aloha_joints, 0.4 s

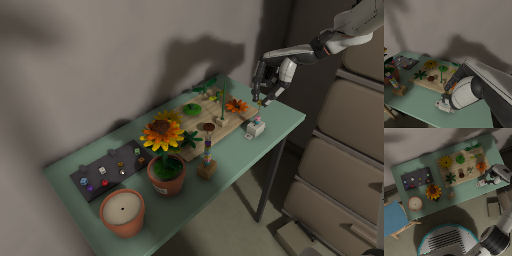R joints 59 46 77 -106 -84 130, 518 -404 898, -2 50 -87, 100 5 0, 1, tips 22 50 176, 22 82 179, 10 63 94, -14 59 83, -31 58 76. Torso joints 497. Base. Camera 156 181 1368, 57 -48 -67, -65 -76 -2
[1.032, 0.797, 1.350, -1.856, -1.473, 2.266, 0.01, 0.022, 0.050, 0.176, 0.022, 0.082, 0.179, 0.010, 0.063, 0.094, -0.014, 0.059, 0.083, -0.031, 0.058, 0.076, 0.497, 0.000, 0.000, 0.000]

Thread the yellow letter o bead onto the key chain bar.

[1.033, 0.850, 1.353, -1.857, -1.428, 2.202, 0.00, 0.023, 0.054, 0.175, 0.024, 0.077, 0.177, 0.010, 0.063, 0.094, -0.014, 0.060, 0.083, -0.030, 0.058, 0.076, 0.497, 0.000, 0.000, 0.000]
